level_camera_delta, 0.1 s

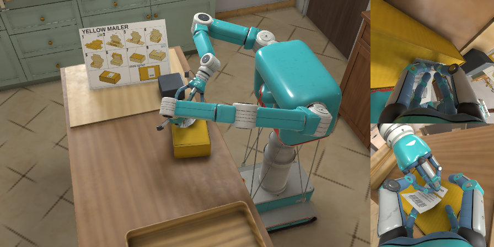R -16 1188 1210, -50 52 -69, -3 79 62, 86, tips 0 -50 123, 49 0 124, 0 50 123, -50 0 123. L -44 1234 1170, 17 84 52, -98 12 14, 13, tips 0 13 123, 12 0 122, 0 -13 123, -13 0 123. Base. Camera 1329, -1 73 68, 100 2 0

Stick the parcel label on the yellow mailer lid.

R499500500500500500501i500500500m500500500r500500500 L500504499500500500501t500500500i519500506m500500500r500500500 B500500500
